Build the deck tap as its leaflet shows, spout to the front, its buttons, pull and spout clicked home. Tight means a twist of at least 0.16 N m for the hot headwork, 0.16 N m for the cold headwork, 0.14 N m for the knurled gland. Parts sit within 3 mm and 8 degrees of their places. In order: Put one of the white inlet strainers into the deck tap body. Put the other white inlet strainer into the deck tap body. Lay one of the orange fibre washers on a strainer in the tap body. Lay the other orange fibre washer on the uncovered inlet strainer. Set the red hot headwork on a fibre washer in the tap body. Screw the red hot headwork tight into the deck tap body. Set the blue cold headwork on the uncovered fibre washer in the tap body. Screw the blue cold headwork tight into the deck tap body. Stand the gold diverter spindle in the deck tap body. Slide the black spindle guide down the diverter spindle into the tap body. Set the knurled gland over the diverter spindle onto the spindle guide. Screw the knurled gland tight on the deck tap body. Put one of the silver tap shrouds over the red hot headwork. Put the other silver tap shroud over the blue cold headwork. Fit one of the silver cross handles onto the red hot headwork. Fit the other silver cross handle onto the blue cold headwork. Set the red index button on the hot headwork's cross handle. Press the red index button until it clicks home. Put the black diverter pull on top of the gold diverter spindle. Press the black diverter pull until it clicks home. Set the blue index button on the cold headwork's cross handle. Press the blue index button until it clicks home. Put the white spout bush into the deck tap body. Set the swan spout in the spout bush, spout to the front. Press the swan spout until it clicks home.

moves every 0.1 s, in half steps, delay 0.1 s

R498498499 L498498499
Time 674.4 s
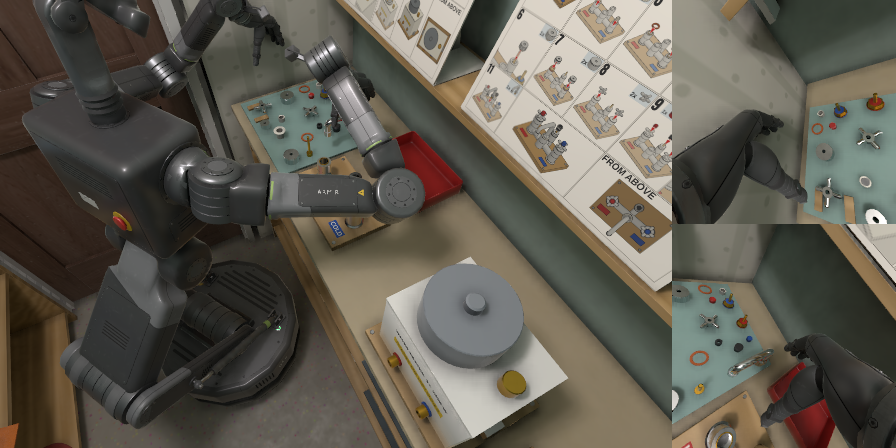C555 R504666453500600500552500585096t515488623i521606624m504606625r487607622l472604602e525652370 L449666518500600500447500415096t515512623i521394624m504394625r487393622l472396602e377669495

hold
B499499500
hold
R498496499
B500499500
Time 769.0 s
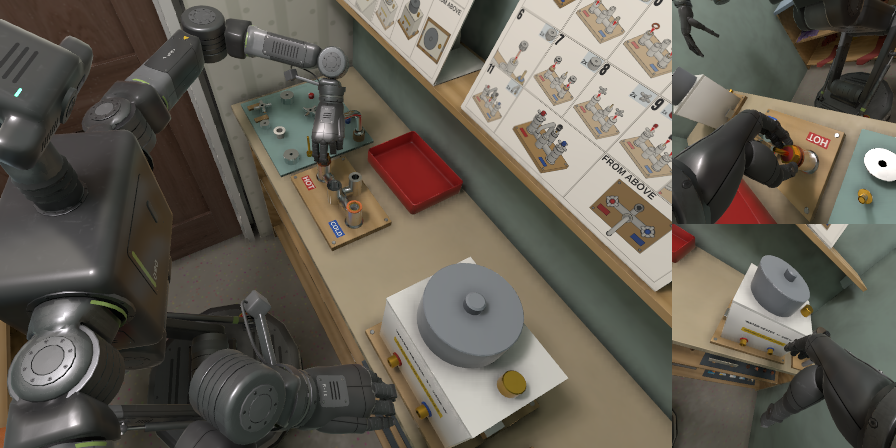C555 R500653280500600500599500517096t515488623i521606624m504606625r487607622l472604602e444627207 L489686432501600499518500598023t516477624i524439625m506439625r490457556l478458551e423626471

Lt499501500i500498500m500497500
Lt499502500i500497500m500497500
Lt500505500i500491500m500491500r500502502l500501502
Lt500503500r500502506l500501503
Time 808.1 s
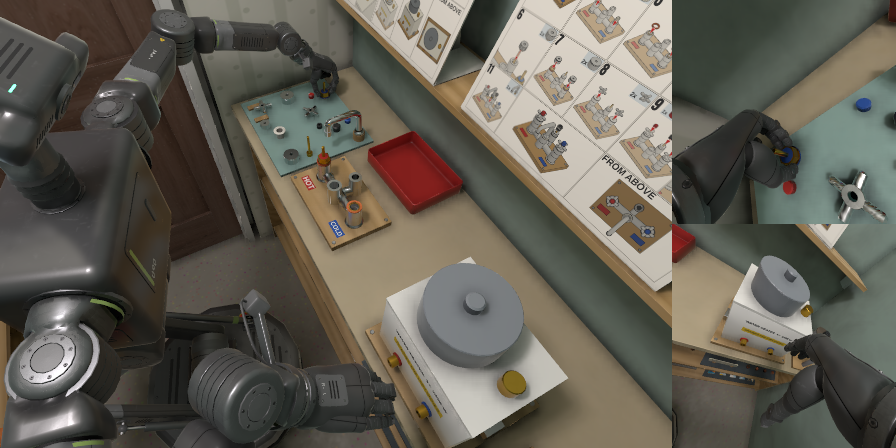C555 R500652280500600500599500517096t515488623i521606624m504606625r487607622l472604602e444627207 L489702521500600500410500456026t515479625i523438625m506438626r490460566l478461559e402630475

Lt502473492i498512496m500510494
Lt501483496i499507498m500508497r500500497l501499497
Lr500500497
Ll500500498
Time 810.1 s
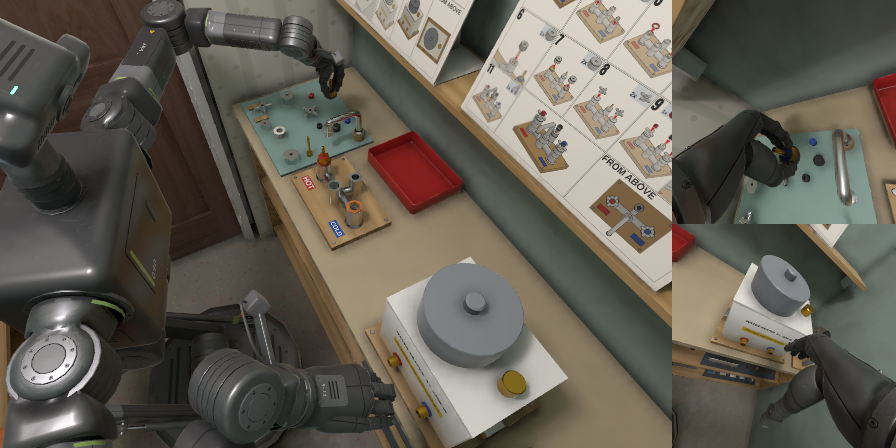C555 R500653280499600500599501517096t515488623i521606624m504606625r487607622l472604602e445628207 L495673481501600500446501416020t516475624i523440625m506438625r490457556l478458551e403624475

L516488399499460502500e587472478
L516490399499462502500e592472472
L516494399499462502500e596474465
L515494397499462502500e598478458
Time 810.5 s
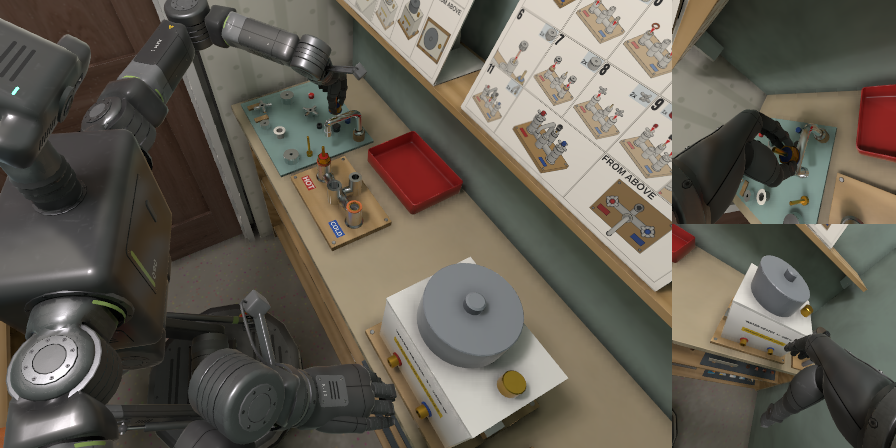C555 R500653280499600500599500517096t515488623i521606624m504606625r487607622l472604602e445628207 L499670458501600501474501403020t516475624i523440625m506438625r490457556l478458551e424617470

L516498395499460502500e599474447
L516500393499462502500e597458435
L517500390498462501500e592444424
L515502391500464500500e587442413
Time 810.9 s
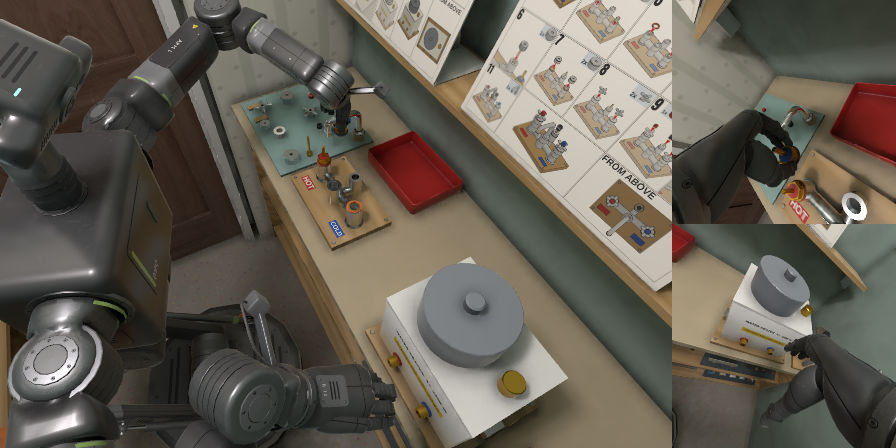C555 R500653280500600500599500517096t515488623i521606624m504606625r487607622l472604602e445628207 L502670440500600500498500400020t516475624i523440625m506438625r490457556l478458551e439612461

L515504391500466500500t501478493e581444402
L515510391499470502500e572456401
L516514393498474501500e565478405
L515522397500480500500e559490405
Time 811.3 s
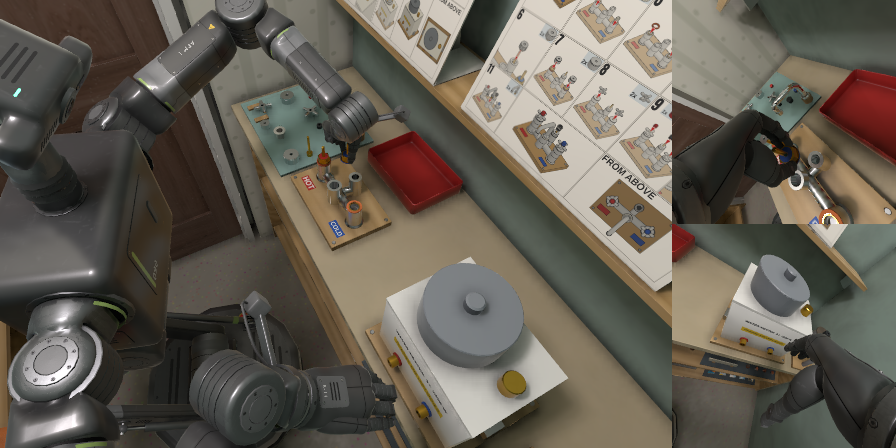C555 R500653280499600500599501517096t515488623i521606624m504606625r487607622l472604602e445628207 L506672417500600500522500402020t515475624i523440625m506438625r490457556l478458551e456601443

L513530411500486500500e547500419
L510536430
L504536457
L500532479
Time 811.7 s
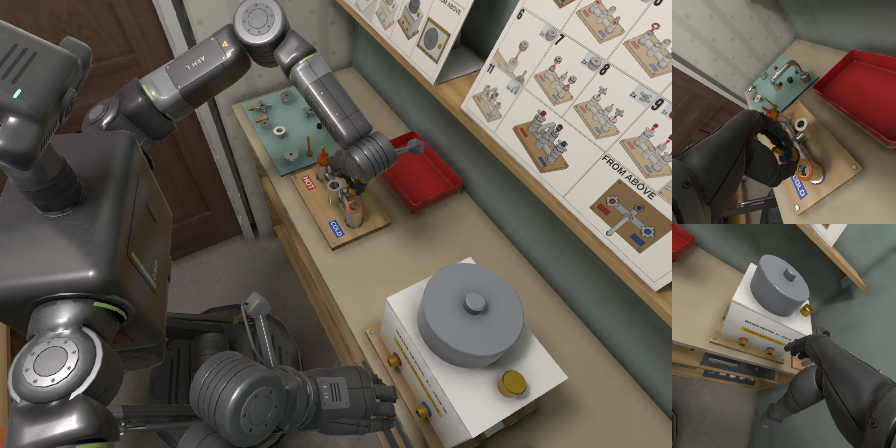C555 R500653280499600500599500517096t515488623i521606624m504606625r487607622l472604602e445628207 L509679397500600501532501405020t515475624i523440625m506438625r490457556l478458551e468603424

L498522494
L498510501
hold
hold
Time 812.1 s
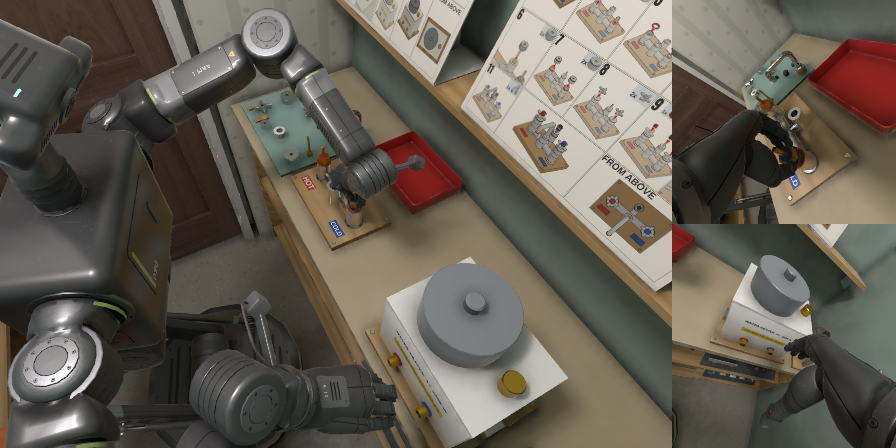C555 R500653280499600500599500517096t515488623i521606624m504606625r487607622l472604602e445628207 L509683395500600500532500405020t515475624i523440625m506438625r490457556l478458551e469605423

hold
hold
L497498505
L495498506
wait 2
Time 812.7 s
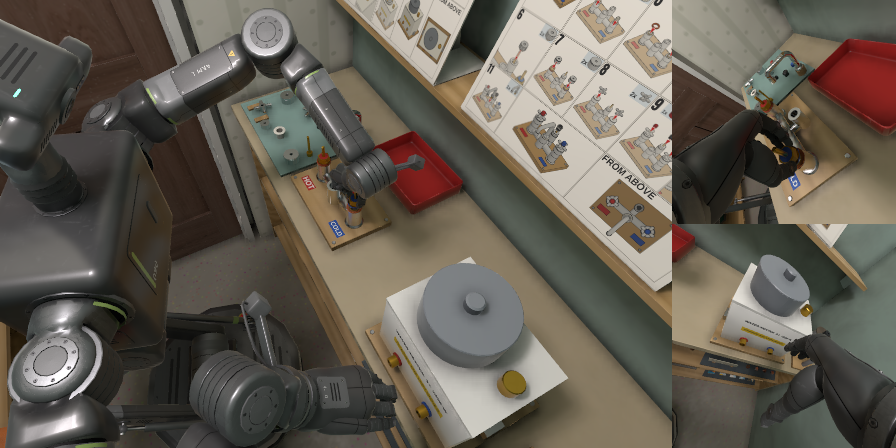C555 R500653280499600500599501517096t515488623i521606624m504606625r487607622l472604602e445628207 L509683396500600500532500405020t515475624i523440625m506438625r490457556l478458551e469605424

hold
L497502503
L497508503
L497510503
L497508503
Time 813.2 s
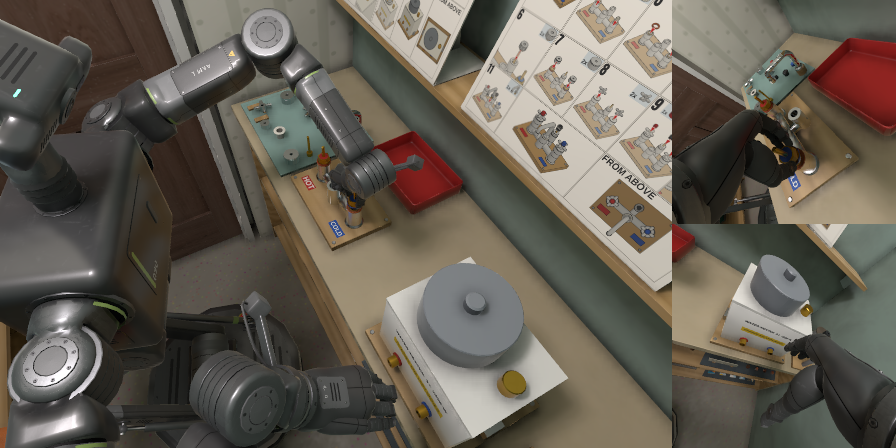C555 R500653280499600500599500517096t515488623i521606624m504606625r487607622l472604602e445628207 L509684396500600500532500405020t515475624i523440625m506438625r490457556l478458551e469605424

L498504501
L498504501
hold
hold
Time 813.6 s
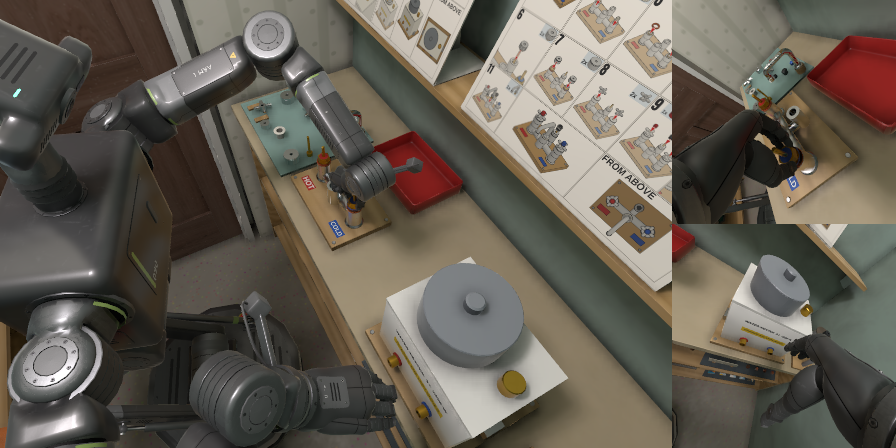C555 R500653280499600500599500517096t515488623i521606624m504606625r487607622l472604602e445628207 L509686396500600500532500405020t515475624i523441625m506438625r490457556l478458551e469606424

L497498503
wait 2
L499498502498544501500t503476493i498511496
L499498502498590501500m500511495e478472530
L501498502499614498500
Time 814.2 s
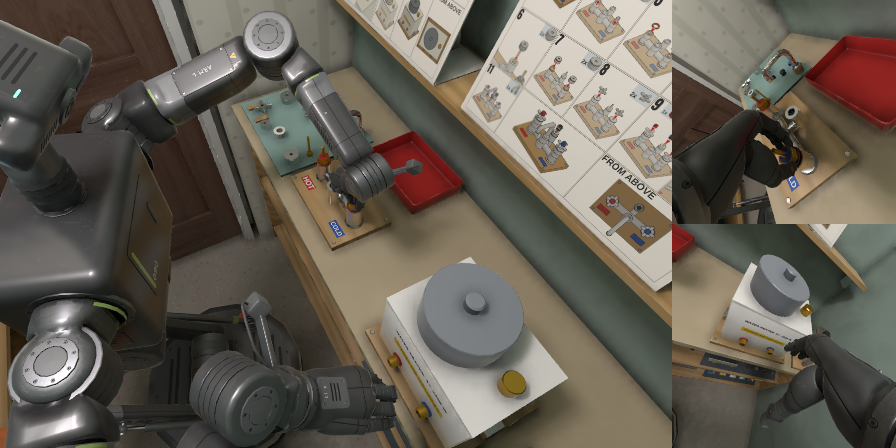C555 R500653280499600500599501517096t515488623i521606624m504606625r487607622l472604602e445628207 L509686396500600500513500401020t515475624i523441624m505439625r490457556l478458551e467604427

L500498500499614498500e464470546
L500498500500616500500
L498500499500616500500
L498500499499616498500e438518592
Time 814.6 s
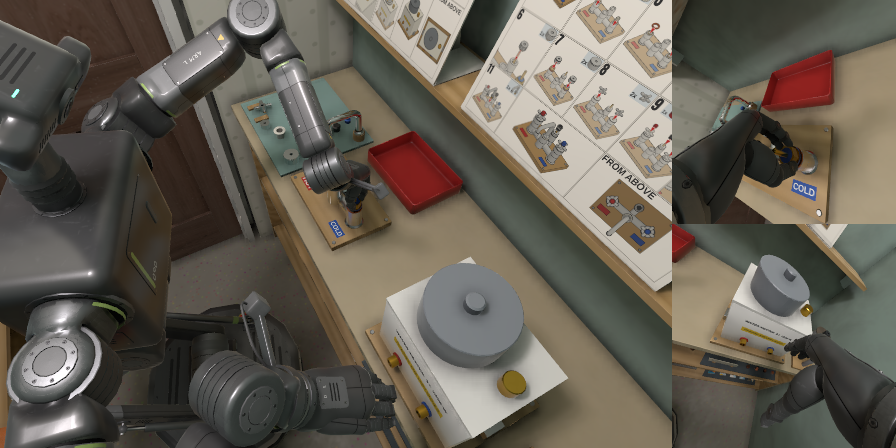C555 R500653280499600500599500517096t515488623i521606624m504606625r487607622l472604602e445628207 L509686395500600500446500416020t517475624i523441625m506439625r490457556l478458551e461600435

L498500499499616498500t500476493m500510496e429534599
L496500499500616500500e424540594
L496500499500614500500
L494500502500598500500
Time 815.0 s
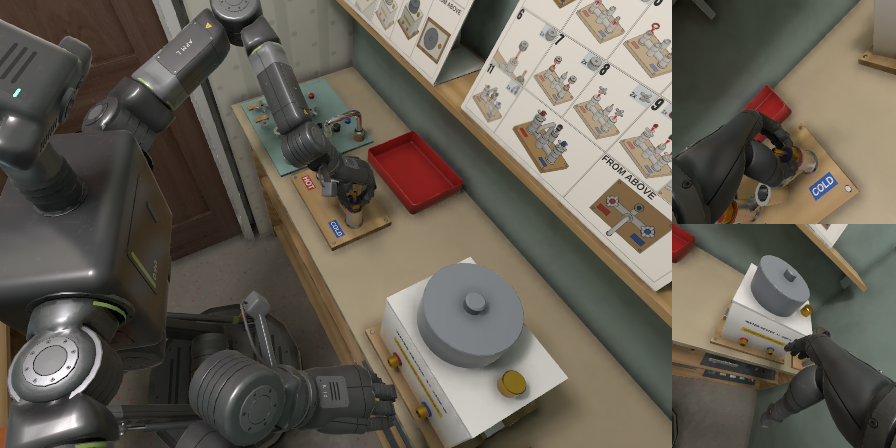C555 R500653280500600500599500517096t515488623i521606624m504606625r487607622l472604602e445628207 L509686395500600500402500481020t517475624i523441625m506439625r490457556l478458551e448605453

L494500502498580499500e462496526
L494500502498572501500t499477493i498513495m500511495
L495500504498566501500
L497500503500560500500e492508509
